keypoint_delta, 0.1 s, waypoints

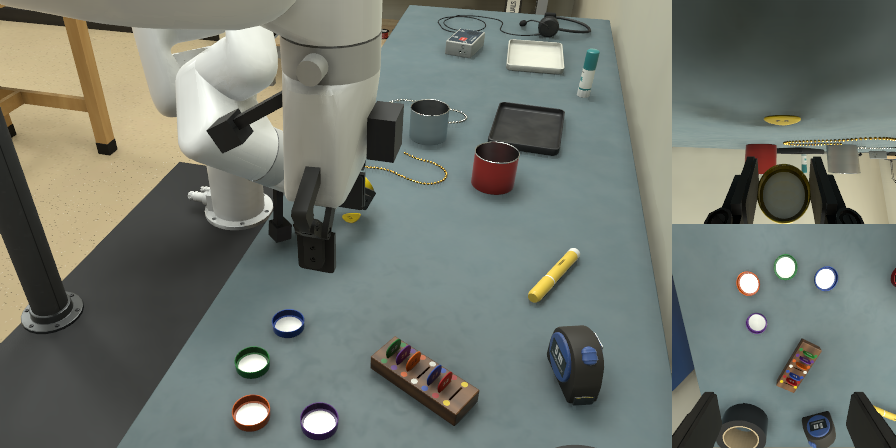R -6 331 459, 0 100 0, 28 0 96, 89. L 16 500 782, 67 60 44, -55 0 84, 39. Camera 552, -1 58 81, 100 1 0

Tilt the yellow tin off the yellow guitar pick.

R500500500 L500501500505500492494500508
